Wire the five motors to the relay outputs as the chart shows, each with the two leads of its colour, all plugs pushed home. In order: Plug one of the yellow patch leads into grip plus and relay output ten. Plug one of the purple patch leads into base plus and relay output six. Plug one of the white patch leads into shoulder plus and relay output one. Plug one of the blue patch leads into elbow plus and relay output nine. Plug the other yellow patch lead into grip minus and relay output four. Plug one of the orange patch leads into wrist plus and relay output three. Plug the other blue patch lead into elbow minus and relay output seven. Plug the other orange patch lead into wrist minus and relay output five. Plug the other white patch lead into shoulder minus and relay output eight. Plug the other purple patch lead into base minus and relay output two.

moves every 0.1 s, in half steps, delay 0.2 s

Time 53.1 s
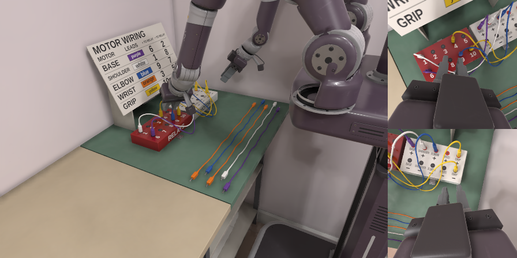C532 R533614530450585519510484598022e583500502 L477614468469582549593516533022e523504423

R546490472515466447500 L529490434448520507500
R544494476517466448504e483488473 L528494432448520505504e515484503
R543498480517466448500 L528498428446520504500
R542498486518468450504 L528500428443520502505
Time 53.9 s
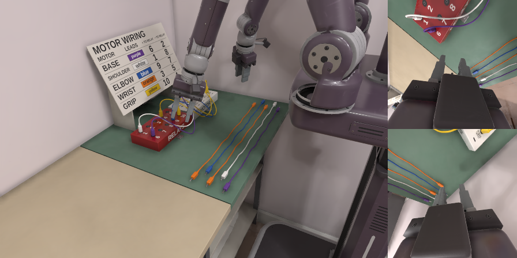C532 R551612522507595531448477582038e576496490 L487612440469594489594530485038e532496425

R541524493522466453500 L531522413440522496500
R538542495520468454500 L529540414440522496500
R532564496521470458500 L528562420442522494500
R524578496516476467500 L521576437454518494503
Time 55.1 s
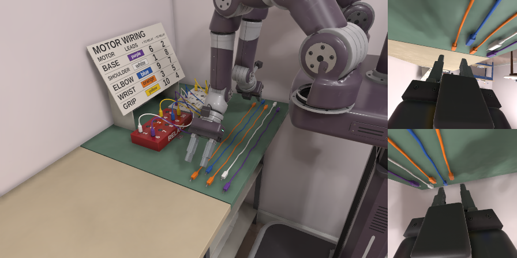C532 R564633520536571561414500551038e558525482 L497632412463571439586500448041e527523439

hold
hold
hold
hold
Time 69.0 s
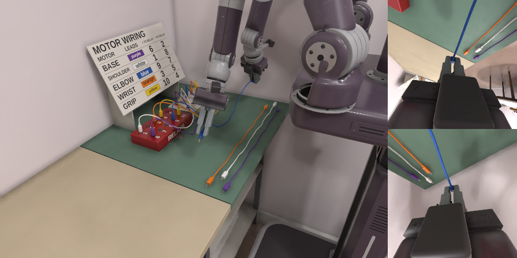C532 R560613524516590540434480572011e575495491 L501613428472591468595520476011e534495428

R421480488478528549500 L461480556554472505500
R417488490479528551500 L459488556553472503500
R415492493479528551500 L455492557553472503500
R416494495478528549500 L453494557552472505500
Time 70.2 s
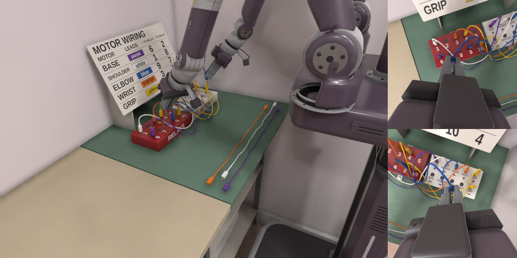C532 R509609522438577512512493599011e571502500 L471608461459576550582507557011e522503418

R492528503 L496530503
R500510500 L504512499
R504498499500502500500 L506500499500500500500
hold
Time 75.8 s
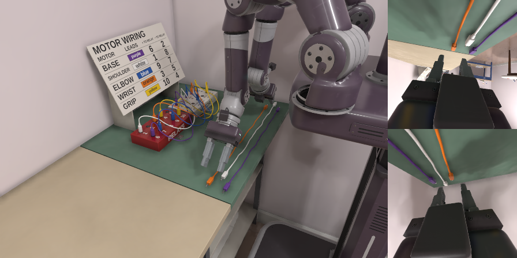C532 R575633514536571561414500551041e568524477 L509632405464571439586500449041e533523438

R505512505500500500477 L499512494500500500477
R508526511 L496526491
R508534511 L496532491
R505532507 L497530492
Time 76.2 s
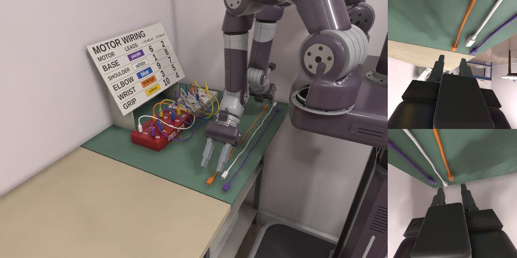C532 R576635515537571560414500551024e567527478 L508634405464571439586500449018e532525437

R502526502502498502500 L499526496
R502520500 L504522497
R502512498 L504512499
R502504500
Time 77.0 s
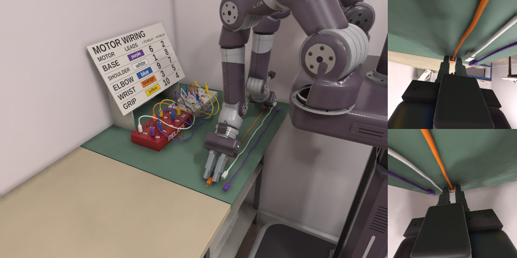C532 R576642516536570562414500551018e566533479 L508642404464571439586500449018e530532438

hold
hold
hold
R498468502 L498466500500500502500
R494430503499502506500 L497428507505498503500
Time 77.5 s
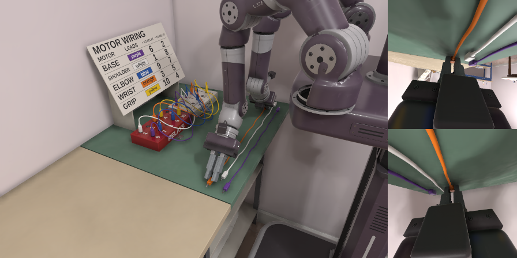C532 R577642516537570561414501551011e566533479 L508642404464571439586500449011e530532438

R481400505496510521500 L490402532519492505500
R465394506493518538500 L482398556534484508500
R449408509490522548500 L473410578546480510500
R441430513488524549500 L469430589550480509500
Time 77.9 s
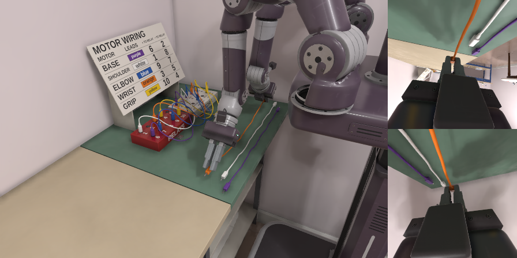C532 R573628516531576558416492554011e574513480 L506627408464576445587507452011e535512432

R431442514485524551500 L464444596554480507500
R427450513483522552500e539448515 L463452600554482507500
R427458513483522552500e526456518 L462460604556482506500e508472486
R427466513481522552500e519470517 L462466606556482504500e505480483
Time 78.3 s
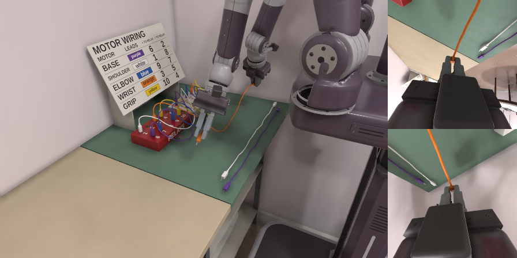C532 R559614519509588546434471569011e585500483 L499613427465589470592527471011e539497425

R425476511479522553500e520486519 L462474608557482502500e498492486
R423480512477520553500e515498518 L463478610559482500500
R423488514477520551500 L462486608559482498500
R421492514475522551500 L460490609558482496500
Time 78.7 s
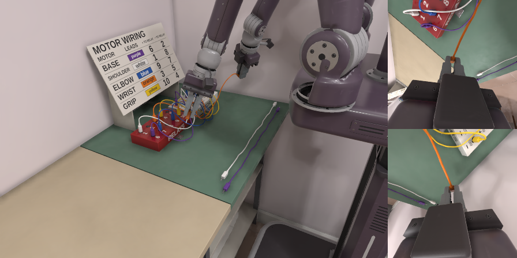C532 R544608521483592534459462583011e588496487 L491608449465593501593535496011e538495423

R424494516472522550500 L459494609556482496500
R426494517470524548500 L458494607556480494500
R429496521470524546500 L460494605555480492500
R431498524469526544500 L457494601557478490500
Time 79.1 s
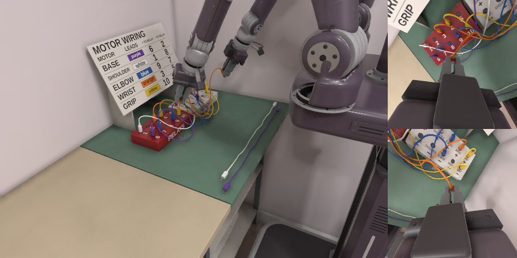C532 R527607525456587522487469594011e588500492 L483607471465588531593529522011e532500427

R436502528467528542500 L454498598554476486500
R442510529469528540500 L457506587550476485500
R461532521478520526500 L470528558535484490500
R485550509490510512500 L486544527518492497500
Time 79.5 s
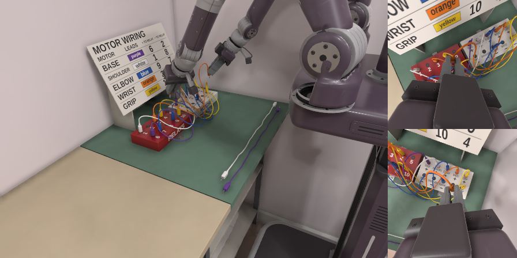C532 R513607530435575514512492599011e583508499 L474607492465575556589508545011e525509433

R500536500 L497532505
R504514497500500502500 L502510498
hold
R503500495
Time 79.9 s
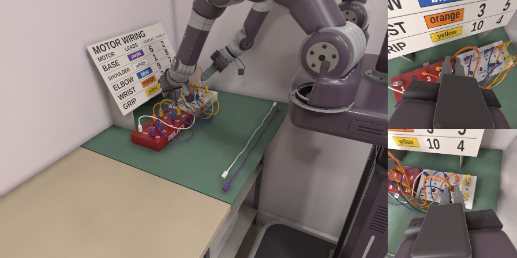C532 R509614533430570514520500598011e581515502 L471614498464569563587500550011e522517435

hold
hold
hold
R486534492 L502502498
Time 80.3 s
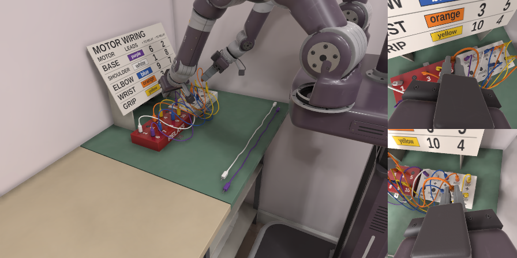C532 R509615533429570514519500598011e580515502 L471614498464569563587500550011e522517435

R475564486 L502508498502500500500
R480566489 L502512500
R493544495 L500510500
R502524498 L502508498
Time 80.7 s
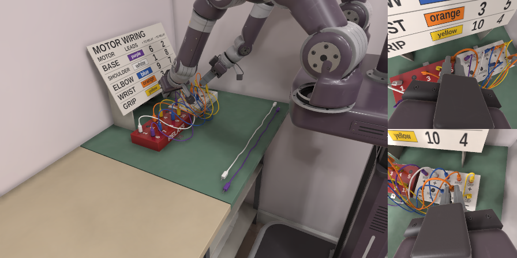C532 R506623531430570514519500598011e576524503 L471615498464569563587500550011e522519435

R508512499 L504508497
R523504506 L504508497
R541500513 L502510498
R554500517 L502510498
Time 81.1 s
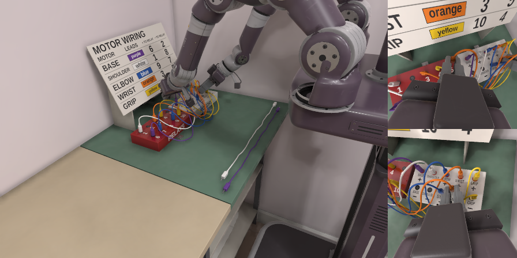C532 R506628531429569514519500598011e576527504 L471618498464569563587499550011e521520436

R552500517 L502508500
R534498510 L502510500
R509498503e509504496 L502510498
R476494490e493506485 L499510496502500500500
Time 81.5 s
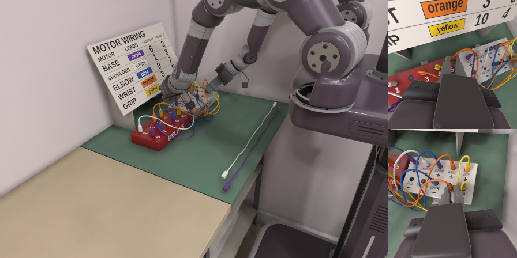C532 R516628535429569514519500598011e581526507 L471620498464569563587499550011e521522436

R454492482e477502484 L499510496
R456492483e474500488 L500520498
R476496490e487504494 L500532500e494516503
R495504495 L502530500
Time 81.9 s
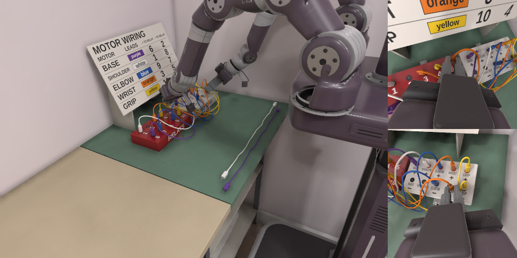C532 R511628533430570514519500598011e578526504 L471622498464568564587499550011e520525436

R502512498 L502522500
R502520500 L504524497
R500526498 L502526498
R498530498 L502530500
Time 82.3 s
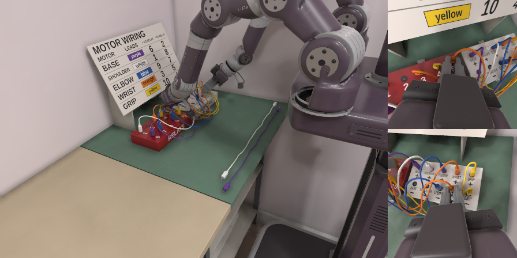C532 R509629532429569514519500598011e577528504 L471628498464568564587499550011e519530437

R498528498500500498500 L500528500
R498526498 L500526500
hold
R499510496 L502510500
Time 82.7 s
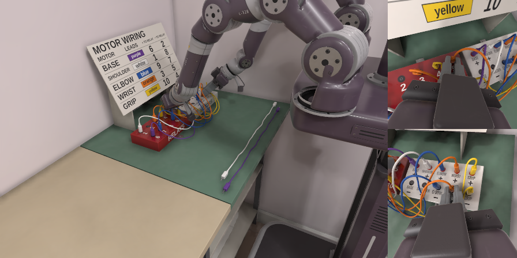C532 R509632532428568515519499598011e577532505 L471631498463567564586500550011e519533438

R501504496 L502504498
L502502498
hold
hold
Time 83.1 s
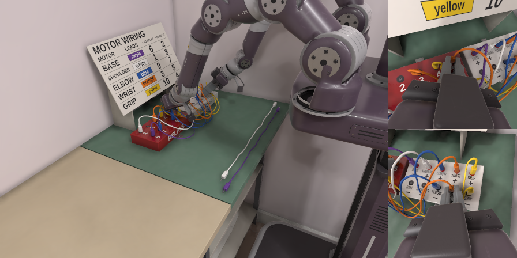C532 R509632532429569514520499598011e577531504 L471631498464568563587499550011e519532438

R502502498500500498511 L502502498500500500511
hold
R500500498
hold
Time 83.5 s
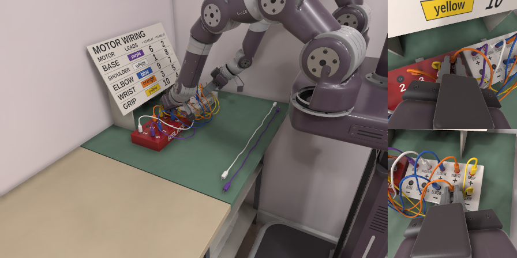C532 R509632532430570515520499598022e577531504 L471631498464568563586500550021e519532438

R511484496 L508488488
R533458492 L519462468
R560434483503496493500 L536436443494504499500
R585422473511486482500 L557422419480512502500
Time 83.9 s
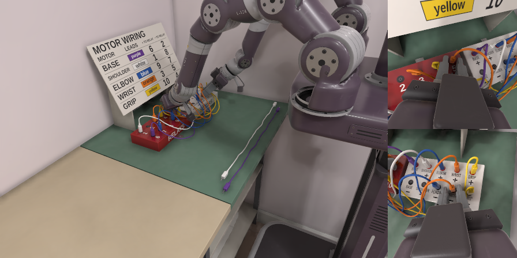C532 R510631532430570514520500598022e579527503 L471630497464569563586499550021e520528436

R596432467519478468500 L569430408464518504500
R590450468523474459500 L571450410454524504500
R578468472524472453500 L564468415448526503500
R571480479524470451500 L555480419446526504500
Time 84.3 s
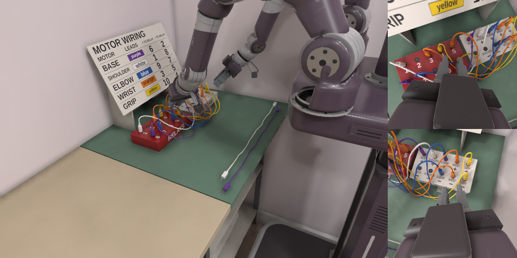C532 R527616527439578514508488599022e590508496 L483616480467578554590509542022e528507428

R570486483524472451504 L553488419444524504504
R572492485526472451500 L552492418443524502500
R573496487525472449504 L550496416443524502505
R573500489523472449500 L548500414445524502500
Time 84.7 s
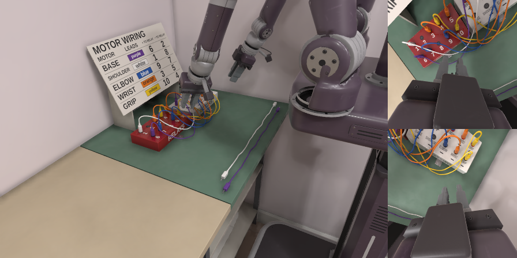C532 R542612523465592519481473594026e592498491 L495612464472592526596523518026e537497425

R572500493523472449505 L546500415443524502504
R572500495523474449500 L541498413443524500500
R574502495521474447503 L541502411443524500504
R577506496521474447500 L543506409445522500500
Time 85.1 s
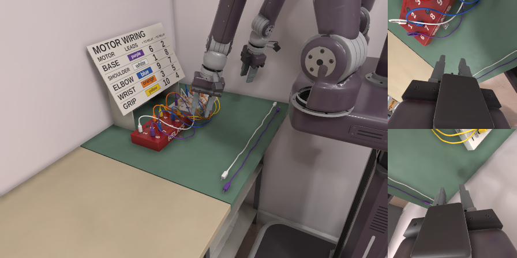C532 R557612521493595531452469582035e589495488 L504612446473596494596527491035e542494426

R575514497521474447500 L543512409445522500500
R577524496521472447500 L542522407445524498500
R575540497521472447500 L543540409445524498500
R571562498519474450500 L539562414447522497500
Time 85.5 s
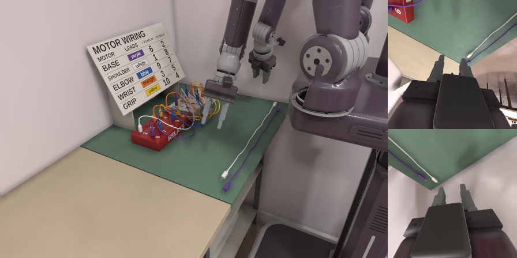C532 R573614520519587546428481567038e582499485 L513614428470588463592518466039e544499432

R557578498515478461503 L530574432455518498500
R532580498508486478500 L517576460475512498500
R512562498503496491500 L508560486492506499500
R503532495 L505530495
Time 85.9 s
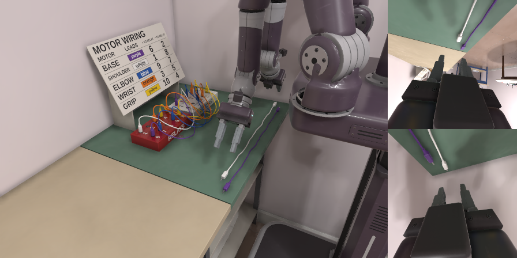C532 R586627520535572560414499551041e570519484 L519627412464572440587501450039e543518444

R501508496500500502500
hold
hold
hold
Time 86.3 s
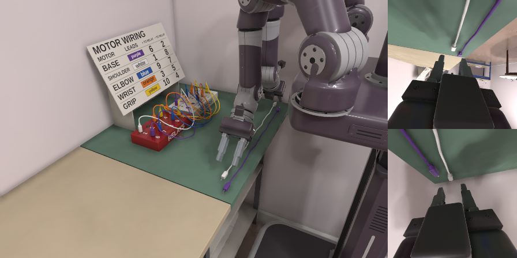C532 R586634520536570561414500551041e568523483 L520633411463571439586500449039e543522445

hold
hold
R505510503500500500477 L497512494500500500479
R507524507 L494526491
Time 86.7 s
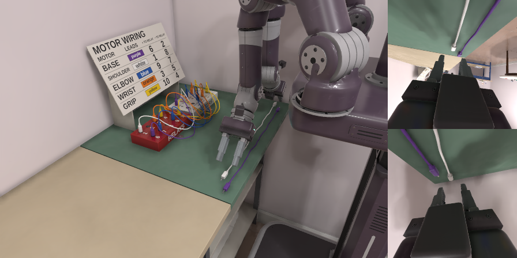C532 R586634520536571561414500551041e569523484 L520633411464571440586500449039e543522445

R508532509 L496532491
R505532505 L499530494
R504528501 L499526496500500500500
R504520497500500500500 L500522498
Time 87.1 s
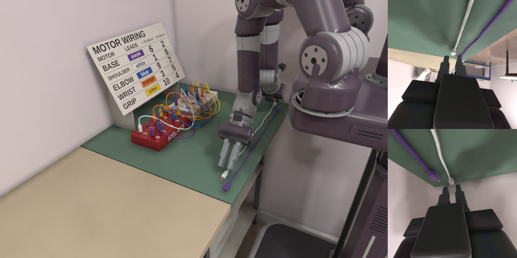C532 R587639522536571561414500551018e568529486 L519638410464571439586500449018e541529445

R502510498 L502512498
hold
hold
R500504498500500502482 L502500500500500500482
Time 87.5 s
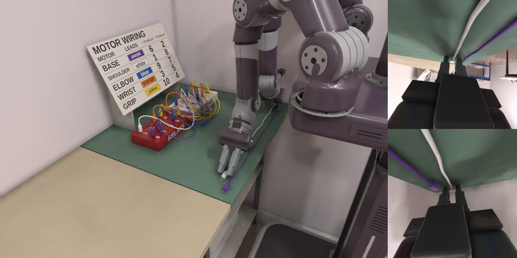C532 R588642522537570561414500551018e567532486 L519641410464571439586500449017e540532446

hold
hold
hold
R496504503498500502500
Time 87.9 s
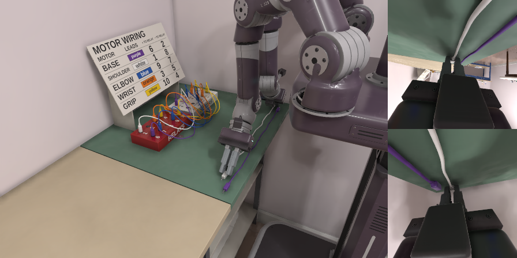C532 R588642521537570561414500551011e567532485 L519641410464571439586500449011e540532446

hold
hold
R496468503 L500466500
R492430499499502506500 L496428503504498501500
